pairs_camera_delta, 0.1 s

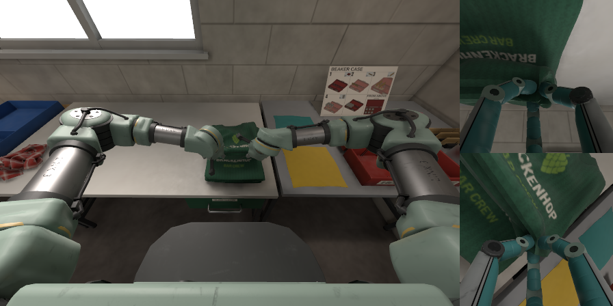R 115 -6 687, 0 12 99, 85 -52 6, 4, tips 0 -11 146, 6 5 146, -11 1 147. L -67 -5 687, 0 12 99, -86 51 -6, 5, tips 0 10 145, 11 -2 143, -5 -9 144. Base. Head 0 49. Camera 1467, 0 -66 -75

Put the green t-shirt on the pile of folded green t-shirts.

R: position x=-1 y=+38 z=+2 rotation rx=-2.1 ry=+0.0 rz=+0.0 grip=+40 thumb thumb_x=+0 thumb_y=+31 thumb_z=-23 index index_x=-36 index_y=-23 index_z=-38 middle middle_x=+42 middle_y=-19 middle_z=-41 | L: position x=+0 y=+38 z=+2 rotation rx=-2.1 ry=+0.0 rz=+0.0 grip=+27 thumb thumb_x=+0 thumb_y=-29 thumb_z=-22 index index_x=-34 index_y=+14 index_z=-29 middle middle_x=+30 middle_y=+23 middle_z=-32 | base forward=+0 left=+0 turn_left=+0.0
